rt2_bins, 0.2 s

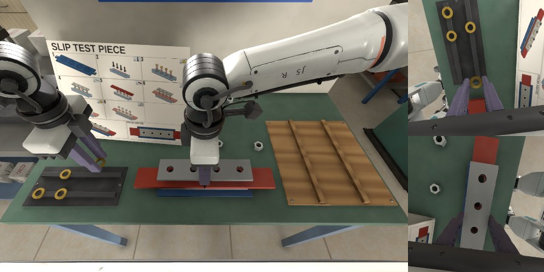R 354 -2 893, 0 0 -100, -100 0 0, 58. L 370 274 902, 0 0 -100, 100 -1 0, 29. Base. Head 0 53. Camera 145 0 1304, 61 0 -80, 0 -100 0

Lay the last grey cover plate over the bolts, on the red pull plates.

0 128 128 120 128 128 128 160 128 128 128 128 128 128 255 128 128 128 128 128
